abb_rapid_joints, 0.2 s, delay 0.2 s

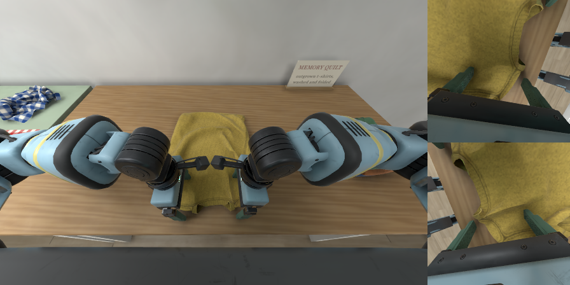R joints 109 33 -86 132 79 -86 8, 349 -70 816, -1 15 -99, 100 0 -1, 104. L joints 107 36 -84 134 79 -87 6, 344 84 817, -2 -16 -99, -100 0 2, 104. Torso joints 333. Base. Head 0 52. Camera 213 0 1227, 62 0 -79, 0 -100 0
T_ROB_R: MoveAbsJ [109.3,33.2,-86.4,132.0,79.0,-86.0,8.0], vmax, fine, tool0;
T_ROB_R: g_MoveTo 104.1;
T_ROB_L: MoveAbsJ [106.6,36.3,-83.5,134.0,79.3,-87.1,6.5], vmax, fine, tool0;
T_ROB_L: g_MoveTo 103.9;
Set_torso [333.4];
Set_base [0.0,0.0,0.0];
Set_head [0.1,51.9];

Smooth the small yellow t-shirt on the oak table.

T_ROB_R: MoveAbsJ [109.9,33.4,-85.3,132.0,81.2,-86.5,7.8], vmax, fine, tool0;
T_ROB_R: g_MoveTo 103.9;
T_ROB_L: MoveAbsJ [107.3,36.2,-82.6,134.1,81.1,-87.7,6.7], vmax, fine, tool0;
T_ROB_L: g_MoveTo 103.7;
Set_head [0.2,51.9];
